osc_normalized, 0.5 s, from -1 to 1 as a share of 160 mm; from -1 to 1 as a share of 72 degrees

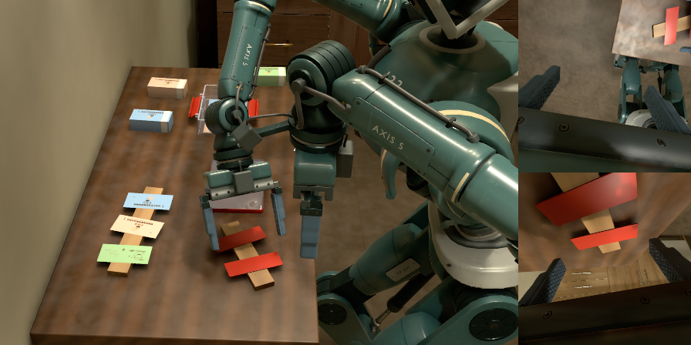R 339 140 61, -23 52 -82, -92 -40 0, 110. L 240 341 282, 0 0 -100, 0 -100 0, 110. Base. Camera 256 1009 849, 6 -80 -60, -100 -9 1

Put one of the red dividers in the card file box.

[-0.012, 0.007, -0.086, 0.001, 0.002, -0.001, -1.00, 0.000, 0.000, 0.000, 0.000, 0.000, 0.000, -1.00, 0.000, 0.000, 0.000]
